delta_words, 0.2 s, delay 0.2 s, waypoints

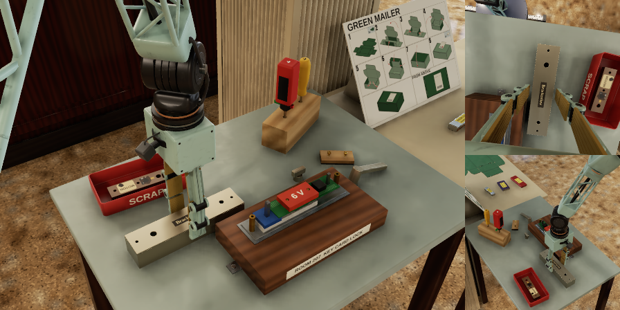R -94 723 702, 0 100 0, -55 0 83, 73. Base. Camera 778, 0 63 78, 100 0 0

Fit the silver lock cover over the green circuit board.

R down 10 tipaway 1 ccw 1 B500500500
